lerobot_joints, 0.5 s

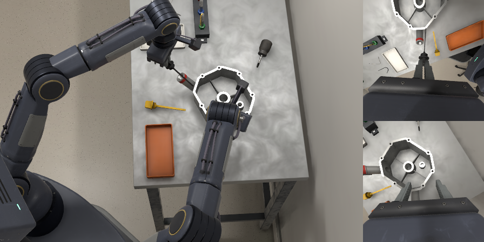R joints 0 34 21 81 -37 52 13, 606 -128 906, 40 13 -91, 30 -95 0, 64. L joints -20 46 3 44 -21 97 -53, 580 98 985, 0 0 -100, -96 -28 0, 4. Torso joints 368. Camera 44 -463 2459, 27 26 -93, 67 -74 -1
{"right_j1.pos": 0.4, "right_j2.pos": 33.5, "right_j3.pos": 21.2, "right_j4.pos": 81.2, "right_j5.pos": -37.3, "right_j6.pos": 51.9, "right_j7.pos": 13.3, "right_grip.pos": 59, "left_j1.pos": -19.8, "left_j2.pos": 45.5, "left_j3.pos": 2.5, "left_j4.pos": 44.4, "left_j5.pos": -20.7, "left_j6.pos": 97.2, "left_j7.pos": -53.3, "left_grip.pos": 4, "t1.pos": 368.4}

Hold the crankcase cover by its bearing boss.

{"right_j1.pos": -3.9, "right_j2.pos": 43.4, "right_j3.pos": 21.5, "right_j4.pos": 73.9, "right_j5.pos": -39.1, "right_j6.pos": 50.8, "right_j7.pos": 10.6, "right_grip.pos": 49, "left_j1.pos": -19.8, "left_j2.pos": 45.5, "left_j3.pos": 2.5, "left_j4.pos": 44.5, "left_j5.pos": -20.7, "left_j6.pos": 97.2, "left_j7.pos": -53.3, "left_grip.pos": 0, "t1.pos": 368.5}
